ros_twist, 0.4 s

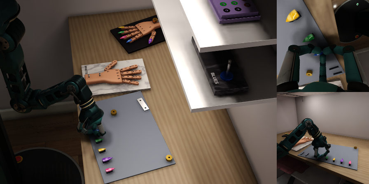R 339 -128 17, 0 1 -100, -64 77 0, 9, tips 0 -14 136, 8 5 135, -13 7 136. Base. Camera 336 -1238 1389, 12 69 -72, 99 -16 0

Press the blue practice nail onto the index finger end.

twist: {linear: {x: 0.001, y: 0.000, z: 0.041}, angular: {x: 0.00, y: 0.00, z: 0.00}}
gripper: {position: 0.005}
thumb: {thumb_x: 0.000, thumb_y: 0.000, thumb_z: 0.000}
index: {index_x: 0.000, index_y: 0.000, index_z: 0.000}
middle: {middle_x: 0.000, middle_y: 0.000, middle_z: 0.000}
cmd_vel: {linear: {x: 0.000, y: 0.000}, angular: {z: 0.000}}
